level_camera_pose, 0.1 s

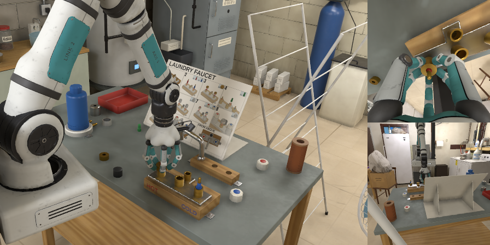R -28 667 1011, 0 100 0, -46 0 -89, 33, tips 0 -25 147, 24 -8 147, 15 20 147, -14 20 148, -23 -8 147. Base. Camera 1609, 3 45 89, 100 -6 0
R493667503500600500454500411033t500500500i500500500m500500500r500500500l500500500 B500500500

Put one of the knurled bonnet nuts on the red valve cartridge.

R493667503500600500464500407034t500499499i500499499m499500500r499501499l499500499
